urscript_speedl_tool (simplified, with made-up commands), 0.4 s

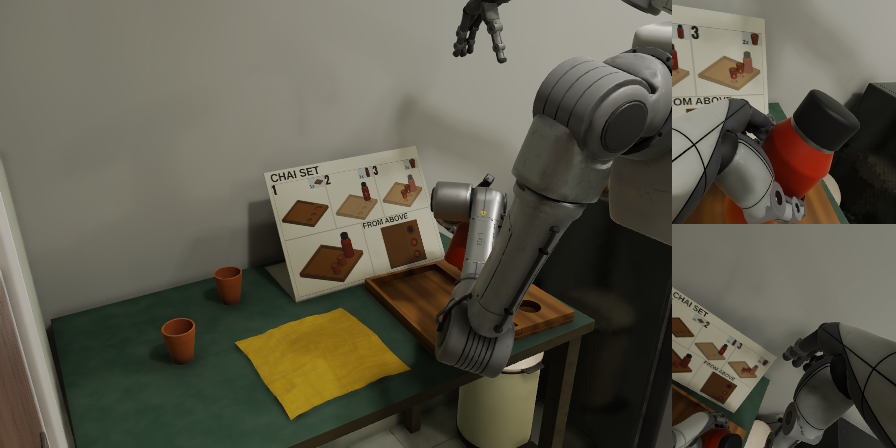R 288 174 1245, 0 100 0, -45 0 89, 104, tips 9 -10 133, 25 112 135, 7 113 135, -11 113 131. L 312 574 1251, 62 73 29, 43 0 -90, 62, tips 12 -12 134, 25 -88 136, 7 -91 136, -12 -92 132. Base. Camera 722, -1 40 91, 100 2 0

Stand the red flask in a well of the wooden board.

right: speedl(in_tool([0.000, 0.000, 0.000, 0.00, 0.00, 0.00]), a=5)
right: rq_move(0)
right: set_thumb([0.000, 0.000, 0.000])
right: set_index([0.000, 0.000, 0.000])
right: set_middle([0.000, 0.000, 0.000])
right: set_ring([0.000, 0.000, 0.000])
left: speedl(in_tool([0.031, -0.038, 0.039, -0.01, 0.56, 0.01]), a=5)
left: rq_move(139)
left: set_thumb([-0.005, 0.001, 0.000])
left: set_index([0.000, 0.000, 0.000])
left: set_middle([0.000, 0.000, 0.000])
left: set_ring([0.000, 0.000, 0.000])
set_base([0.000, 0.000, 0.000])
